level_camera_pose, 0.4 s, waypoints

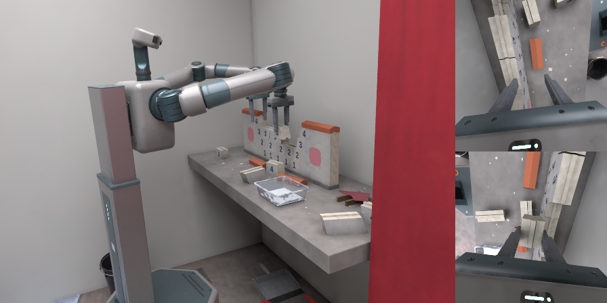R 251 353 1758, 0 100 0, 92 0 40, 49. L 157 331 1989, 0 100 1, -92 1 -40, 68. Base. Camera 592, -2 25 97, 100 6 0
R563588690500600500592500540049 L539583747500600501408501460068 B500500500

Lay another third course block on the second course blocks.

R575582705501600500592499540039 L516601750500600500408500460068
